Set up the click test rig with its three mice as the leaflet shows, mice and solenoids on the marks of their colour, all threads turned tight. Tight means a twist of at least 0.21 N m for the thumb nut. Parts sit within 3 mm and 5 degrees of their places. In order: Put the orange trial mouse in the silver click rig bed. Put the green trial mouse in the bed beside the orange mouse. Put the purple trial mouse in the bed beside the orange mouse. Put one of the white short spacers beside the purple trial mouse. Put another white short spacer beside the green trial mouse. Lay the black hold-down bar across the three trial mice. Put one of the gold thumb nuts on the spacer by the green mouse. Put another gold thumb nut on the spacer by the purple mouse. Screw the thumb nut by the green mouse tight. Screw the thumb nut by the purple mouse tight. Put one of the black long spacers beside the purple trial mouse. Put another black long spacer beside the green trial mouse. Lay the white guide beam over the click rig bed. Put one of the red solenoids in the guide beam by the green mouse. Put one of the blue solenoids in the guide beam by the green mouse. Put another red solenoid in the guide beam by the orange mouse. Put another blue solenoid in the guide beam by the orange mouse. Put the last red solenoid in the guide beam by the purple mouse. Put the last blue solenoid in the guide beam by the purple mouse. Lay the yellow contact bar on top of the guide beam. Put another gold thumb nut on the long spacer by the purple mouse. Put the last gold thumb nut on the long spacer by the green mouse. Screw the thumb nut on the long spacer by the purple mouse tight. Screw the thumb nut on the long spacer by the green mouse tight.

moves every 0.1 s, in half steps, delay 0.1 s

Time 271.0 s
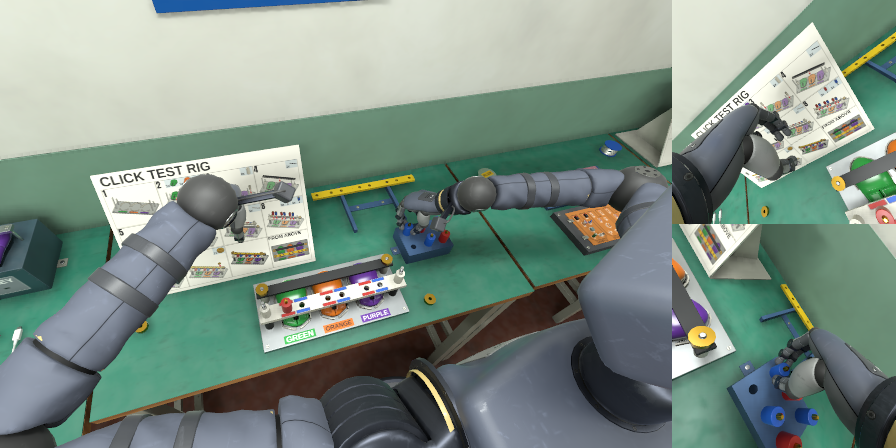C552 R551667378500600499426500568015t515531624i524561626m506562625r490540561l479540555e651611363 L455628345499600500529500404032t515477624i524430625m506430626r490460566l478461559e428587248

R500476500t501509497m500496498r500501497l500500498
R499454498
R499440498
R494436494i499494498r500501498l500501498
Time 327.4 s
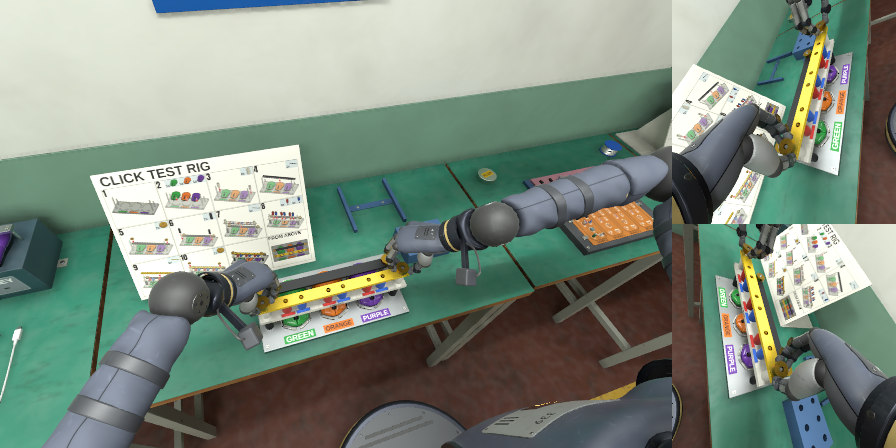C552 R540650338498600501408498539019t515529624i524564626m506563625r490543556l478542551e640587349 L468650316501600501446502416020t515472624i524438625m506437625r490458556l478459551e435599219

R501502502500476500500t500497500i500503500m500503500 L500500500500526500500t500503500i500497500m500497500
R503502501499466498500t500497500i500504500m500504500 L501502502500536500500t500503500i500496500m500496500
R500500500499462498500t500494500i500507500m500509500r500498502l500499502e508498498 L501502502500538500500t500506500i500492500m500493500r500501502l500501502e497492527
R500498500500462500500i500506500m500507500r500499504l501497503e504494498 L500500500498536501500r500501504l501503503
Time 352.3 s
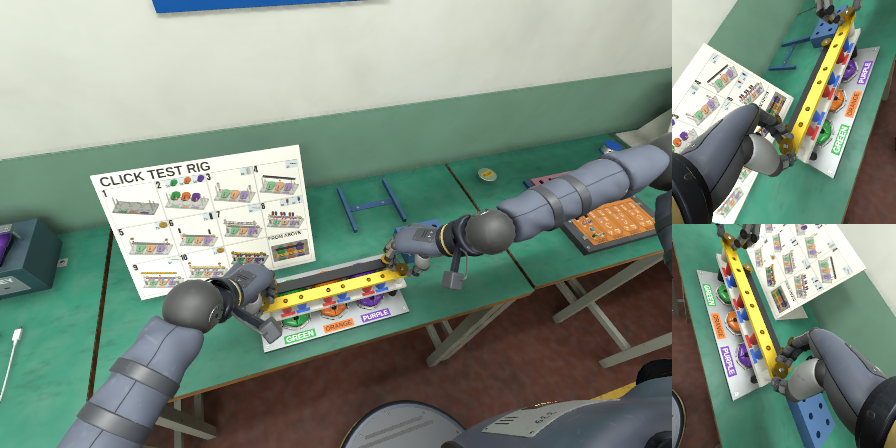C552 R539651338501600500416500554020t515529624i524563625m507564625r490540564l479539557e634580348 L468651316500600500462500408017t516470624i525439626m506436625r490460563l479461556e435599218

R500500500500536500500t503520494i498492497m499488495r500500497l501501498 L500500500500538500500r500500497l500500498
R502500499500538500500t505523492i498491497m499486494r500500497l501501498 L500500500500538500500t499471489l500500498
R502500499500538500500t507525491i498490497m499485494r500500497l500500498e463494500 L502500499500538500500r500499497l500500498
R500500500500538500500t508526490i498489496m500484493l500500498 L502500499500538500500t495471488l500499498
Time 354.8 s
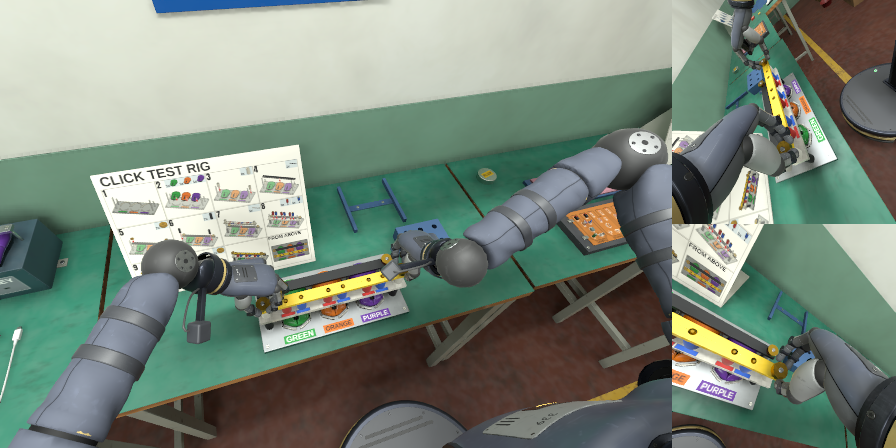C552 R539651338500600501479499598027t510525623i524569625m505565624r490543556l478541551e614580349 L469651314501600499407501463020t521471624i524442624m506431625r489458556l478458551e433598232

Rt505494501m501510501r500498507l501498506 Lt492514500i500479501r500502507l501502506
Rt503498501m501503501r500500504l500499504 Lt497504500i499491501r500501504l501501503
Rt501501500r500500504l500500503 Lt499499500i499499501l500500503
Rr500500502l500500502 Lr500500502l500500502
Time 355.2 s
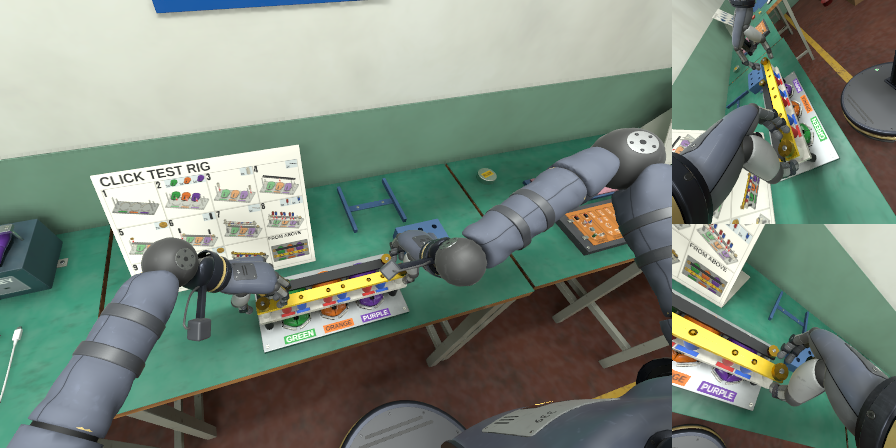C552 R539651338500600501479499598039t515519624i524573625m506574625r490541563l478540557e614580349 L468651315501600499407501463041t515482624i523425625m506427625r490459562l478460556e433598232

Rr500500502
Rr500500502 Lr500500502
Rl501500501 Lr500500502l501500501
Rr500499501
hold
Rl500500501 Ll500501501
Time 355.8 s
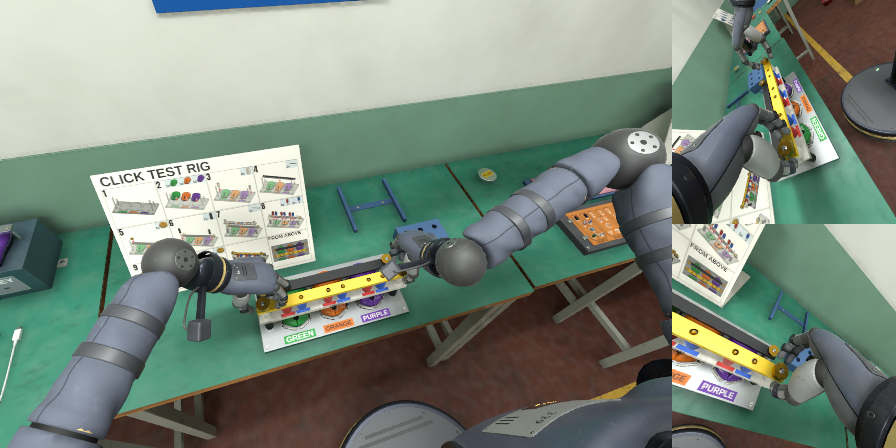C552 R539651338500600501479499598038t515520624i524573625m506574625r490540566l479540559e614580349 L468651315501600499407501463038t515480624i523427625m506427625r490459565l479460559e433598232

R499498498499488498500 L499498503501488502500
R501498497499472498500 L496498505501472502500
R501498497500464500500 L497496504500464500500
R504498498498462501500 L500496500500462500500
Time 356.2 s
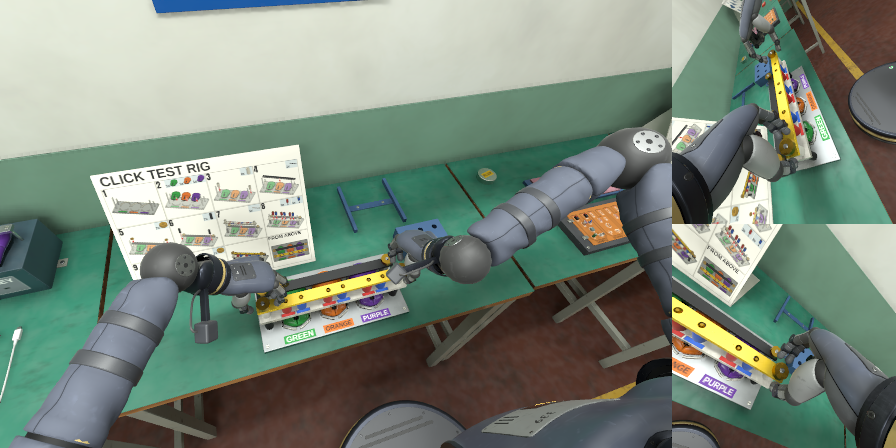C552 R539651338501600500466500594038t515520624i524573625m506574625r490540566l479539560e616580349 L468651316500600500413500450038t515480624i523427625m506427625r490459566l478461560e434598230

R503498501498462501500 L502498499500462500500
R501500502501464502500t500502500i499497500m500498500e539500501 L502500499502464499500t500498500i500502500m501502500
R500500500500464500500t500504500i499495500m500495500 L500500500502464499500t500496500i500505500m501504500
R500500500500464500500t500504500i500495500 L500500500500464500500m500504500
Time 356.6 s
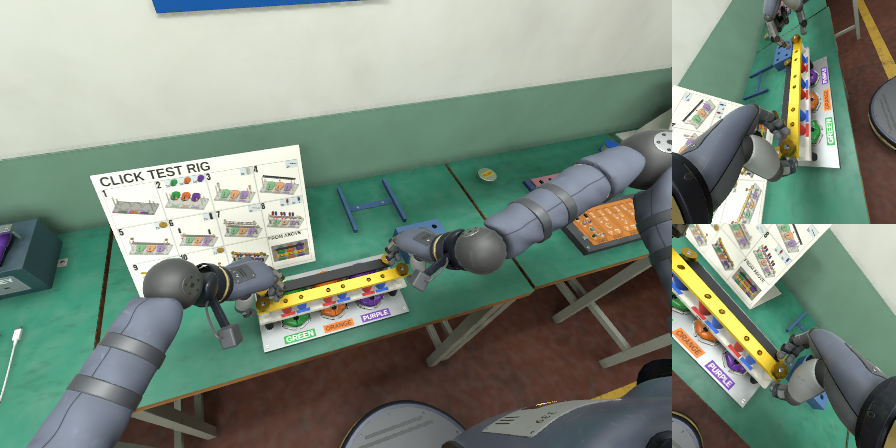C552 R539651338500600500442500581036t515521624i524571625m506572625r490540566l479539560e625580349 L468651316501600500430501428036t515479624i523428625m506428625r490459566l478461560e434598224

R500500500500476500500t500504500i500495500m501495500 L500500500500476500500t500496500i500505500m500505500
Rt500504500i500495500m501495500 Lt500497500i500505500m500505500
Ri500495500m500495500 L500500500t500497500i500505500m500504500
Rt500504500i500499500m500495500 Lt500496500i500505500m500505500
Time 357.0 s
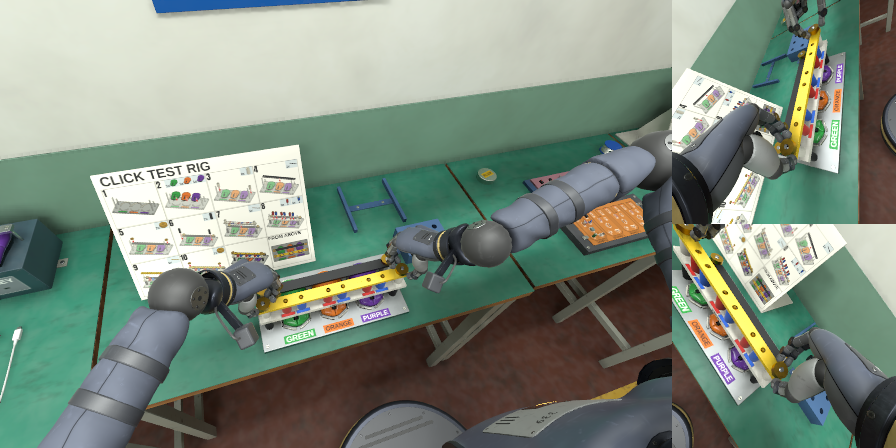C552 R539651338501600500431500572025t515526624i524566626m507566625r490540566l479539560e629581349 L468651316501600500441501419026t515475624i523434625m506434625r490459566l478461560e435599220

Rt500504500m500495500 Lt500496500i500505500m500505500
Rt500502499i500497499m500499499 Lt500501500i500501500m500505500
Rt501512497i499491498m499495497r500500498l500500498 Lt501492498i500505498m500503498l501500499
Rt501517495i498488497m499492496r500500497 Lt502480494i499510496m499507496r500500497l501499498
R502500499500512500500t501520494i498488496m500491496r500500497l501500497 L501500497500512500500t503475492i498512496m499509495l501499497
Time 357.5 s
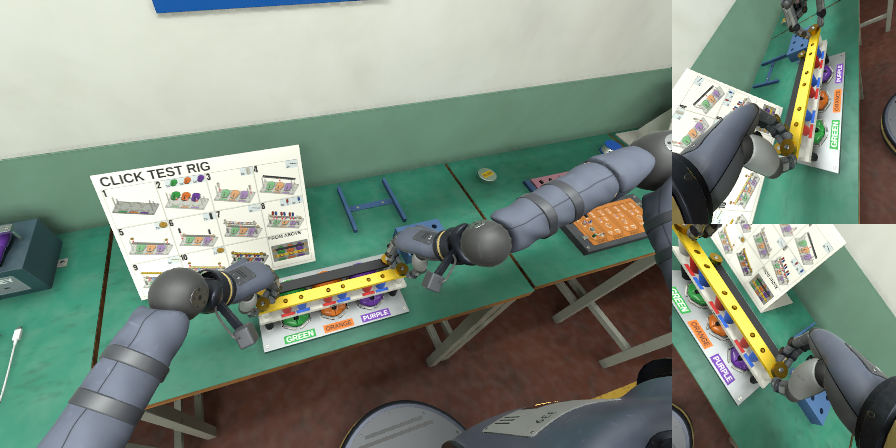C552 R539651338501600500431500572020t515528624i524564626m506563625r490540565l479540559e629581349 L468651316501600500441501419021t515473624i524437625m506437625r490459565l479461559e435599221

R502500499500526500500m500492497r500500497e474492498 L502500499501526502500t502479494i498510497m500508497r500500497
R500500500500534500500i498488496r500500497l501501498 L500500500500536500500i498511497m500509497r500500497l501500498
R500500500500536500500t503520493r500500497l500500498 L502500499500536500500t502477493i498513496l501500498
R500500500500526500500t505519494i498490497r500500497l500500498 L502500499500526500500t501475491i498516495m500510496r500500497l500500498
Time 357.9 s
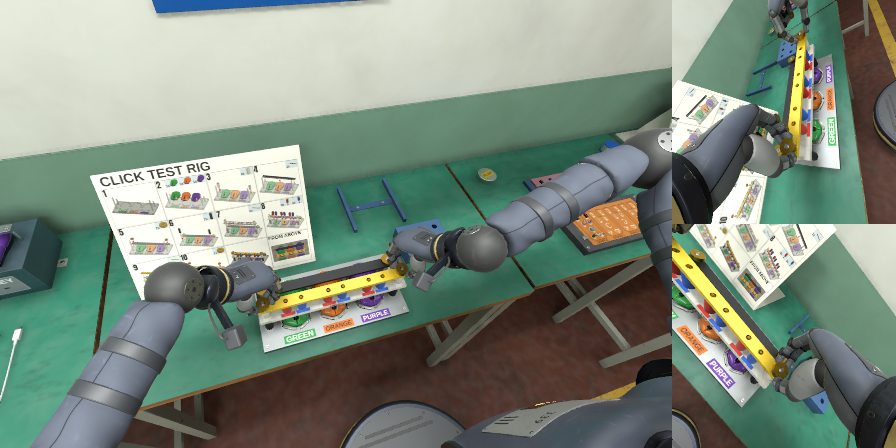C552 R539651338500600500443500582018t513529624i524563625m506562624r490540562l479540556e625580349 L467651316500600501429501430019t517471624i523436626m506438625r490459562l479460556e434599223

Rt507520494i498490497l500500498 Lt500472489i498517494m500511495l500500498
Rt508523492i498488496m500491496r500501497l500501498 Lr500499497l500500498
Rt508526490i498487495m499489495l500501498 Lt498473489l500499498
Rt509527489i497486495l500501498 Lr500499498l500499498
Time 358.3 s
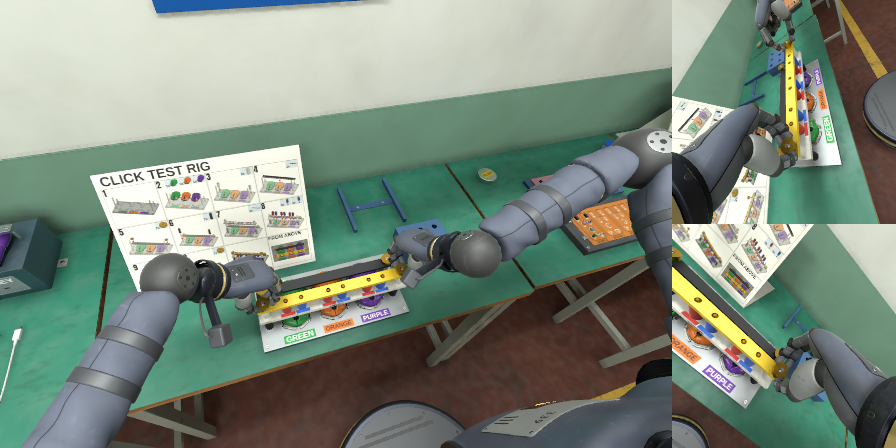C552 R539651338500600500453500588018t512529624i524562625m506562624r490540559l479540553e622580349 L467651316501600501421501438018t518471624i524436626m506439625r490459559l479460554e434599226

Rt509527490i497486495r500501499
Rl500501499 Lt497473490r500499498l500499499
hold
R502500499500502500500r499501499
R500500500500514500500 L504500498498512501500
R499500498500528500500 L504500498498528501500
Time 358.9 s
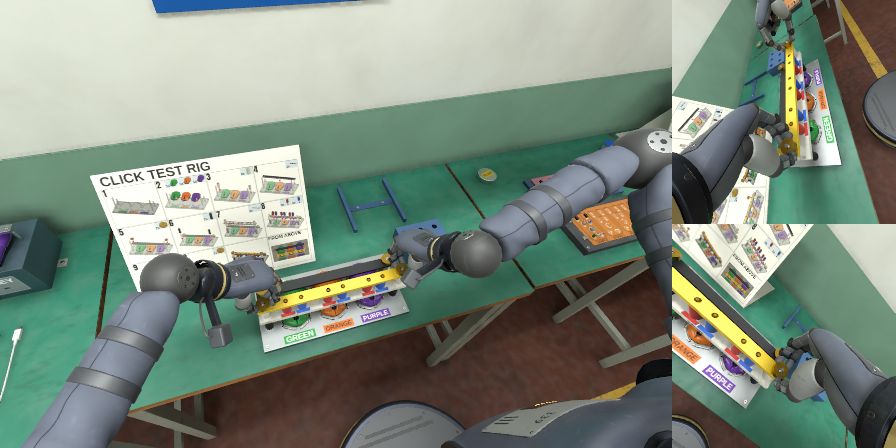C552 R539651338500600500454500589017t512529624i524562625m505561624r490542556l478542551e622580349 L467651316500600501421501439018t517471624i524437626m506439625r490458556l478458551e434599226

R499500498500524500500t510527490r500501500 L502500499500524500500
hold
Rt513527490 L503500496500504500500
Lt496473490m500509496r500499500
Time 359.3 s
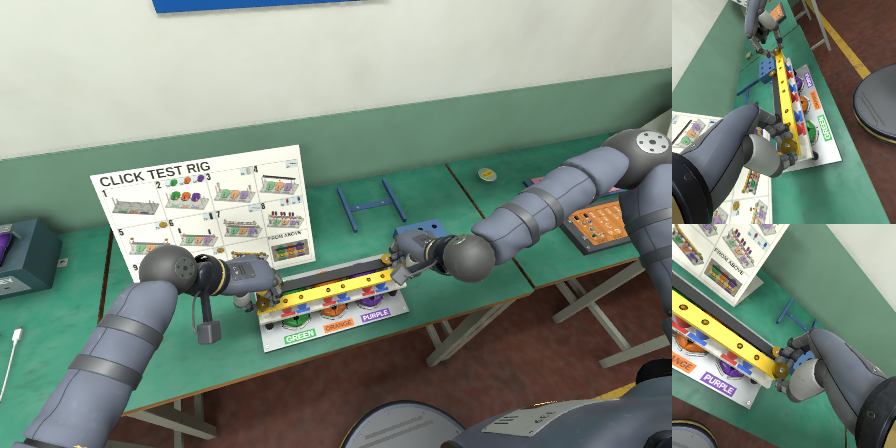C552 R539651338500600500465500594017t510530623i524562625m505562624r490543556l478542551e618580349 L467651316500600501414501449017t518471624i524437626m506440624r490458556l478458551e434599229

Rt514527490
hold
Rt515528489i497486495
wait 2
L504500498500512500500t495473489
L504500498500528500500e501494522
L504500498500524500500
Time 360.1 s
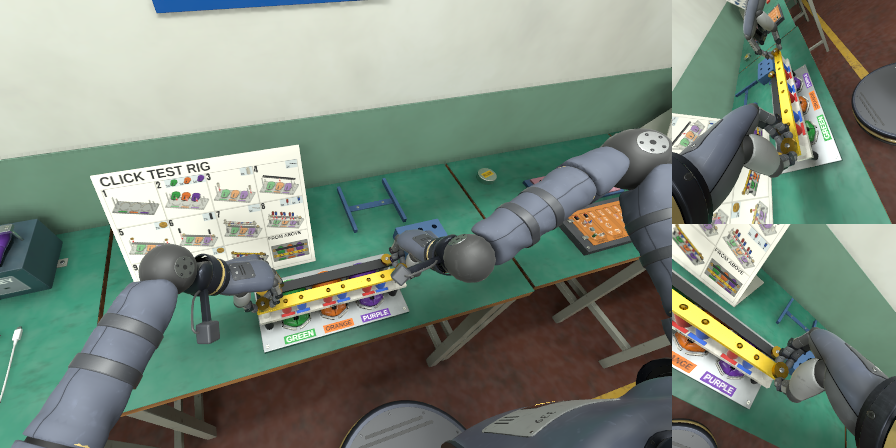C552 R539651338500600500465500594017t511530623i523562625m505562624r490543556l478542551e618580349 L467651316500600501411501455017t518471624i524437626m505440624r490457556l478458551e434598231

Rt516528489m500489496 L503500496498512501500
L503500496
Lt494473489
hold
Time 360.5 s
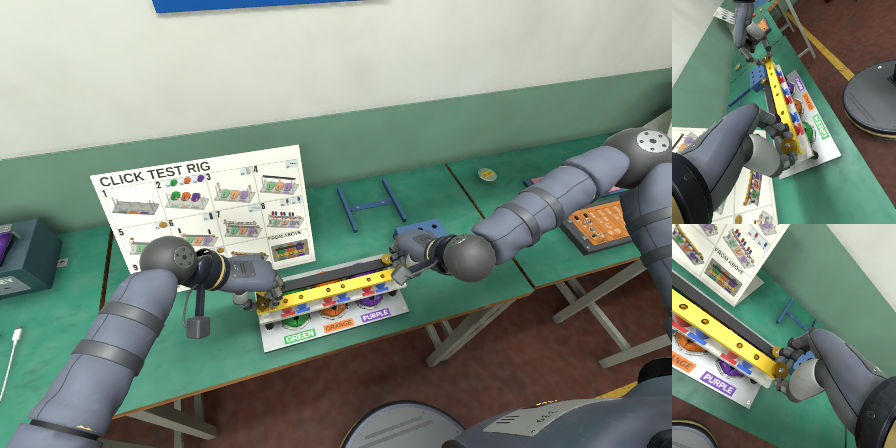C552 R539651338500600500465500594017t512529623i523562625m505562624r490543556l478542551e618580349 L467651316500600500408500462017t518471624i524437626m505440624r490457556l478458551e433598232

hold
L503500496500518500500
R499500498t516528488i497484494 L503502496500530500500t493473489
L503502496500524500500
Lt491473489i497518493m501507497
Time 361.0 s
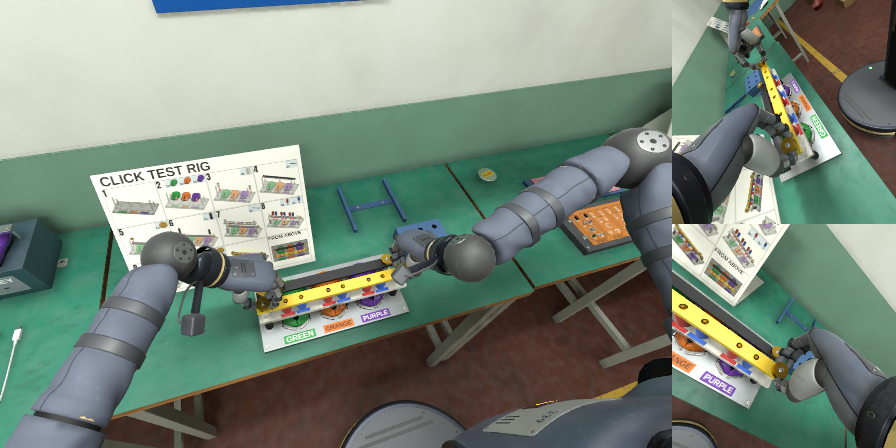C552 R540651338500600500465500594017t512529623i523562625m505561625r490543556l478542551e618580349 L467651316500600500404500473017t518471624i524436626m505441624r490457556l478458551e433598236

hold
hold
Rt517529488 L502500492t504475491i496521492m500508497
Lt515482494i496517495m499509496
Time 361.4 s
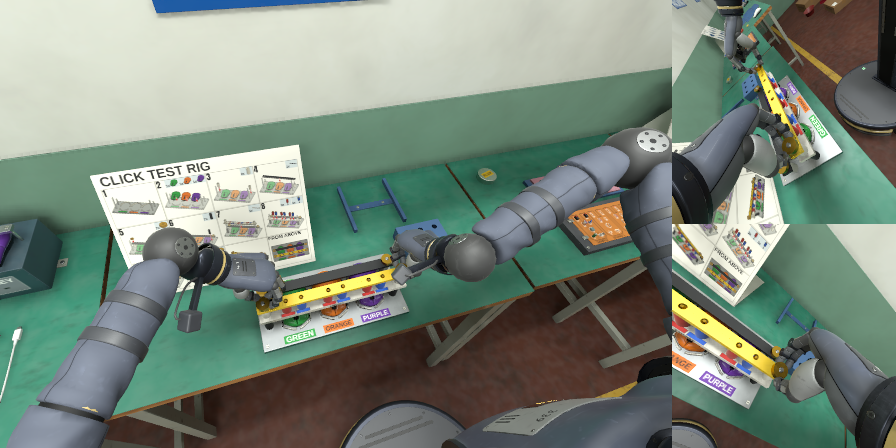C552 R540651338500600500465500594017t513529623i523562625m505561624r490543556l478542551e618580349 L468651317500600501403501475000t502457618i525439625m506444623r490457556l478458551e433598236

Lt515488497m499509496
Rt514528488m500493496 Lt514490497i497515495m500511495
Rt511521493i498486495m500496498 Lt511490497m500511495
R492498498t504507499i499495499m500499500 L491504491t511500501i499508496m500504497r500501502l501501501
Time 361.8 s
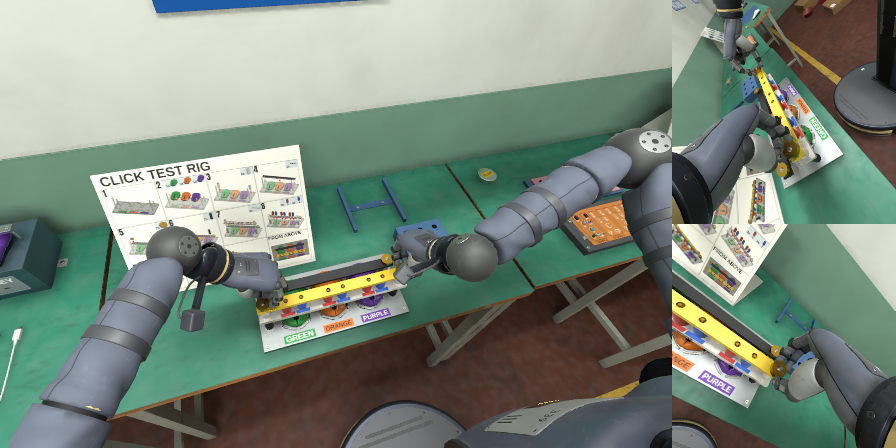C552 R540651338500600500465500594016t515530623i523564626m505558623r490543556l478542551e618580349 L469650317500600501403501476000t504450616i523442625m506444624r490457556l478458551e433598236

R492494498t500499500i500501500m500501500 L491500491t508517506i500495499m500492500r500504504l501502503
R493478495t500498500i500502500m500502500 L491482491t506529508i501485500m500486501r500502508l501502505
R495456496t501497500i500503500m500503500 L487462489t506532508m500484502r500501507
R514436497t501497500i500504500m500503500 L479444482t509531505i500489500
